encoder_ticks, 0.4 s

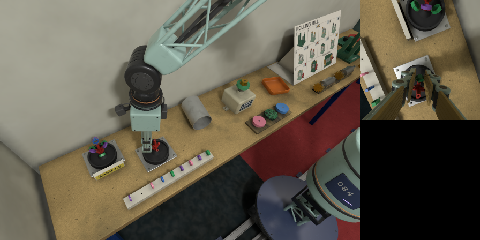R joints 37 46 92 -1 38 -8, 720 -528 75, 5 -4 -100, -48 -88 2, 21. Torso joints 146. Camera 865 -146 718, -38 -50 -78, -84 54 5
2472,2573,3094,2041,2485,1957,21,146

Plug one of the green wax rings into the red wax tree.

2474,2574,3092,2049,2489,1950,34,146
